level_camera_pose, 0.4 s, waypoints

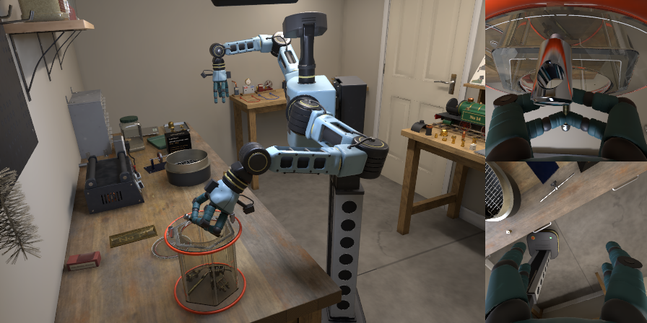R -123 343 1679, 1 100 0, 10 0 100, 112, tips 19 -66 131, 19 66 131, -19 66 131, -19 -66 131. L -140 456 706, -68 71 -20, 28 0 -96, 0, tips 19 7 107, 19 -7 107, -19 -7 107, -19 7 107. Base. Camera 642, -2 38 93, 100 6 0
R469586670501600500510500600112t500500500i500500500m500500500r500500500 L465614426432571480528500404000t500500500i500500500m500500500r500500500 B500500500

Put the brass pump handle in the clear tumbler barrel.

L465616426432571480528500404005t500504500i500496500m500496500r500504500
